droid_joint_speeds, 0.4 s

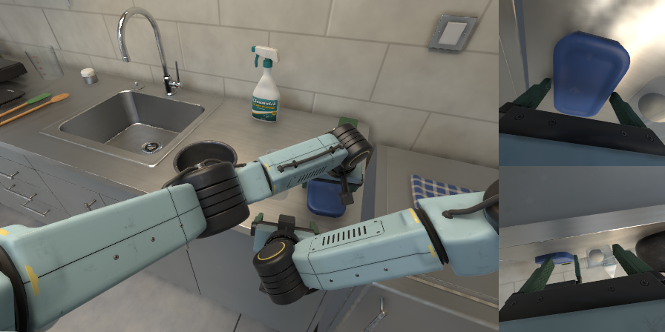R joints 83 -6 -126 97 -161 78 -57, 455 87 33, 83 15 -54, -18 98 0, 110. L joints 61 -6 -56 43 27 -78 51, 620 18 22, 35 7 -93, -17 99 1, 110. Torso joints 387. Camera 99 32 516, 69 29 -66, 38 -92 0

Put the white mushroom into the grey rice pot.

[-0.01, 0.00, 0.00, -0.01, 0.00, 0.00, 0.00, 0.00, 0.08, 0.11, -0.06, 0.25, 0.15, -0.19, -0.05, 0.00, 0.003]
